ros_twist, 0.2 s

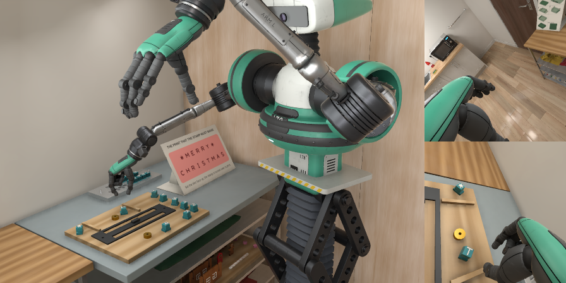R 358 -551 87, 0 0 -100, 93 -38 0, 15, tips 15 25 124, 15 67 125, 6 44 74, -10 40 66, -21 39 60. L 562 248 575, 0 0 -100, -100 0 0, 96, tips 15 12 123, 21 -106 124, 4 -106 125, -13 -107 122, -28 -104 102. Base. Camera 875 902 728, -51 -81 -29, -84 54 -3

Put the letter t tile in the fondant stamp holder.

right_twist: {linear: {x: 0.020, y: 0.070, z: -0.053}, angular: {x: 0.02, y: -0.02, z: 0.29}}
right_gripper: {position: 0.015}
right_thumb: {thumb_x: 0.000, thumb_y: 0.000, thumb_z: 0.000}
right_index: {index_x: 0.000, index_y: 0.000, index_z: 0.000}
right_middle: {middle_x: 0.000, middle_y: 0.000, middle_z: 0.000}
right_ring: {ring_x: 0.000, ring_y: 0.000, ring_z: 0.000}
right_little: {little_x: 0.000, little_y: 0.000, little_z: 0.000}
left_twist: {linear: {x: 0.000, y: 0.000, z: 0.000}, angular: {x: 0.00, y: 0.00, z: 0.00}}
left_gripper: {position: 0.096}
left_thumb: {thumb_x: 0.000, thumb_y: 0.000, thumb_z: 0.000}
left_index: {index_x: 0.000, index_y: 0.000, index_z: 0.000}
left_middle: {middle_x: 0.000, middle_y: 0.000, middle_z: 0.000}
left_ring: {ring_x: 0.000, ring_y: 0.000, ring_z: 0.000}
left_little: {little_x: 0.000, little_y: 0.000, little_z: 0.000}
cmd_vel: {linear: {x: 0.000, y: 0.000}, angular: {z: 0.00}}
